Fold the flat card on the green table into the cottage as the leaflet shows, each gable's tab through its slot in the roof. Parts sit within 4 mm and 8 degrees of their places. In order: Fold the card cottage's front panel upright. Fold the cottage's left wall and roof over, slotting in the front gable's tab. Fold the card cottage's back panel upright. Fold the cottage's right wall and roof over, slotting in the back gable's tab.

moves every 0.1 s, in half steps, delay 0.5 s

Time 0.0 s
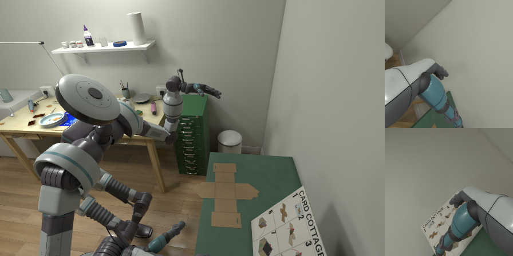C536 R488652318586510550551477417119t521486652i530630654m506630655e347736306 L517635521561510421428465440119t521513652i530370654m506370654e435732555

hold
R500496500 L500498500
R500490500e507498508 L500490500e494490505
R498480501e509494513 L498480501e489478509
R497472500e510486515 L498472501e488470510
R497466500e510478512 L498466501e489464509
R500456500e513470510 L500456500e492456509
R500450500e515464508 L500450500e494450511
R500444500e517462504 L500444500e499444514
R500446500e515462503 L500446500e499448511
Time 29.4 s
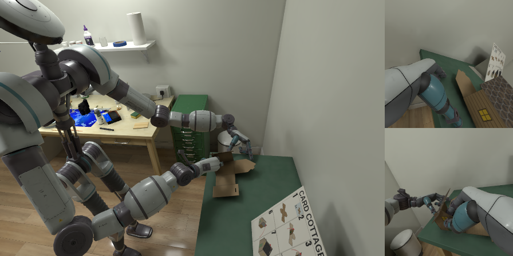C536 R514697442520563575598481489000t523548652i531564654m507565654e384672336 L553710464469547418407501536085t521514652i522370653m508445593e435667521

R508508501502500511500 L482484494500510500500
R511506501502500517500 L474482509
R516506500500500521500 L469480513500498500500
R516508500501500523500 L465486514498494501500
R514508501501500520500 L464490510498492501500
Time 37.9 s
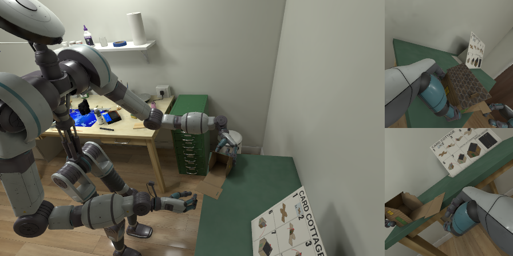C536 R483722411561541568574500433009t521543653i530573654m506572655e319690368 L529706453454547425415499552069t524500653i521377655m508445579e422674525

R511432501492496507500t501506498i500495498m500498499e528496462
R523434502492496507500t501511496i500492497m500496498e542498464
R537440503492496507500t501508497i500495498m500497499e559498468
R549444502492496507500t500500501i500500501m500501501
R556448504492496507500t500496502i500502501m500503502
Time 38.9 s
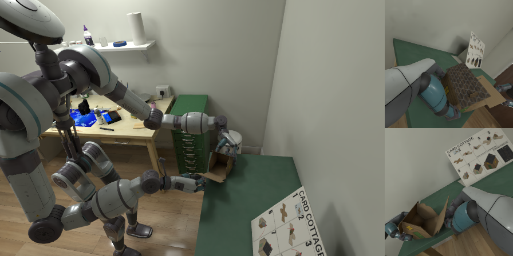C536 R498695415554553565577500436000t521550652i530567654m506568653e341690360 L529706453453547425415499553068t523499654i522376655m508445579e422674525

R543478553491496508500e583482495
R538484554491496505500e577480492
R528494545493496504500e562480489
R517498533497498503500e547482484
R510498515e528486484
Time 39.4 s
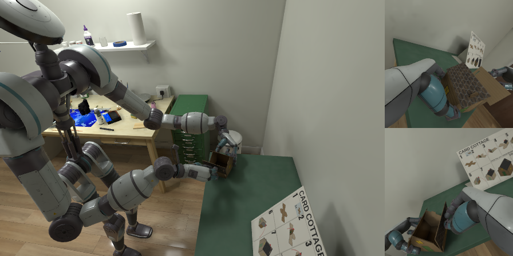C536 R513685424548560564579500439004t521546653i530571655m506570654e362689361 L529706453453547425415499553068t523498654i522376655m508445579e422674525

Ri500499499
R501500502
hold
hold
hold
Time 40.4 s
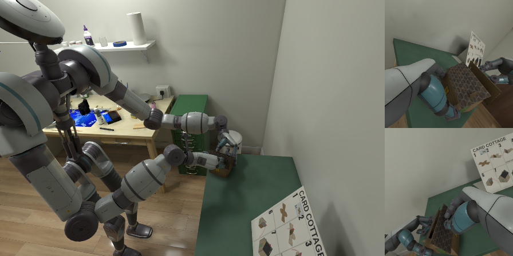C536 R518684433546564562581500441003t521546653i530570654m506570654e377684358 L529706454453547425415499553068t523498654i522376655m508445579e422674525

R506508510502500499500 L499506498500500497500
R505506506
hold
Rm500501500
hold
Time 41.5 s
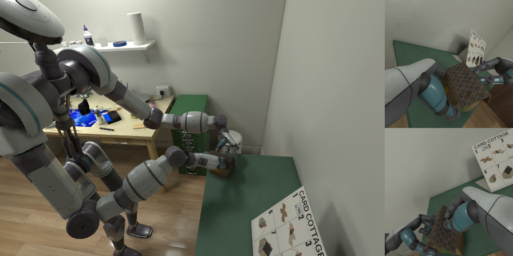C536 R520687436546561564581500441004t521546653i530571654m506571654e376685361 L529706453454551427415499553067t523498654i522376654m508445579e422674526

R475496461e475494458 L502500499t499501500i500497499
R473502457m500502500 L504498499t499507500i500495498m500501504
R474504454 L507494502t498512498i500495498m500500507
R472504455 L509492511t499511498i500496499m500500507
R473502457 L514486520t499505499i500496499m500500508
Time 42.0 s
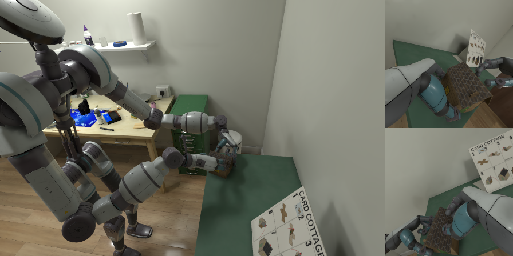C536 R515684429547561564581500441037t521529653i530587655m506587654e372684356 L529706453454551427415500553072t524502653i522374654m508445579e422674526

R476504463e473492463 L519476531i500498499m500500507
R482504470e480492470 L521466546m500500505
R490502482e487494482 L520456560
Re496496493 L518450567
L514456562m500500501
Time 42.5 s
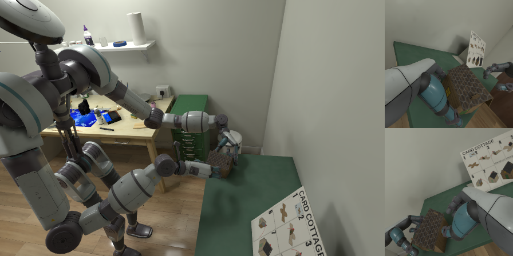C536 R508685417547561564581500441040t522528653i530588655m506588654e364683346 L532704456454551427415500553087t522515651i522370653m508445589e424673527

L512462553
R500502500 L508476530
hold
L499502498
hold
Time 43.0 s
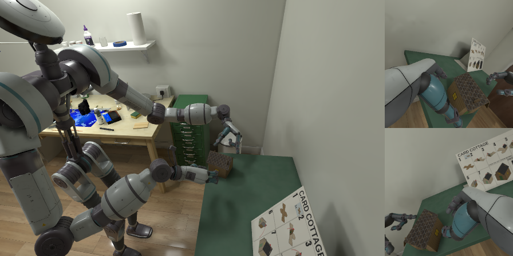C536 R506685414547561564581500441040t522528653i530588655m506588654e361682341 L536692471455551427415500553083t521514652i522375654m508445593e428668534

hold
hold
hold
L497502500
hold
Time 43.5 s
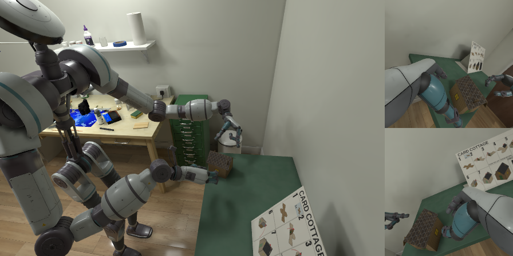C536 R506685414547561564581500441040t522528653i530588655m506588654e361682341 L537690474454551427415500553083t521514652i522375654m508445593e429666536

hold
hold
hold
hold
hold
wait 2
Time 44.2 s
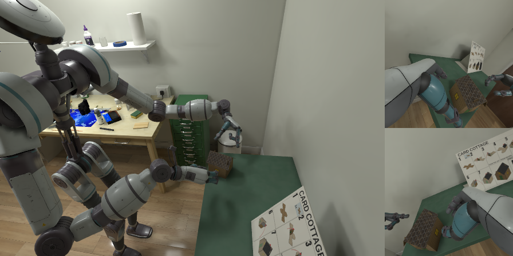C536 R506685414547561564581500441040t522528653i530588655m506588654e361682341 L537690474454551427415500553083t521514652i522375654m508445593e428666536

hold
hold
hold
hold
hold
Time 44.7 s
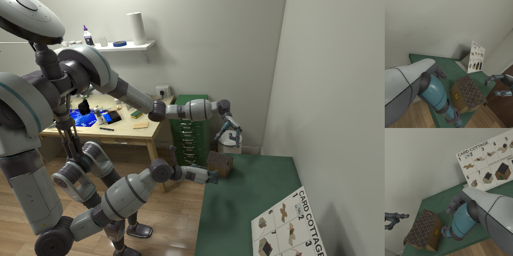C536 R506685414547561564581500441040t522528653i530588655m506588654e361682341 L537690474454551427415500553083t521514652i522375654m508445593e428666536

hold
hold
hold
hold
hold
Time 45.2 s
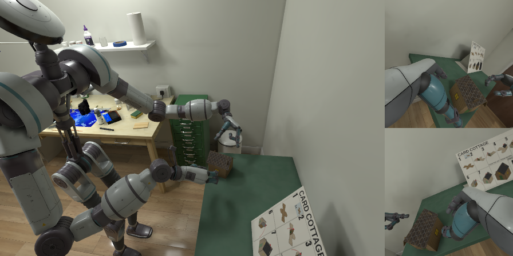C536 R506685414547561564581500441040t522528653i530588655m506588654e361682341 L537690474454551427415500553083t521514652i522375654m508445593e428666536

done
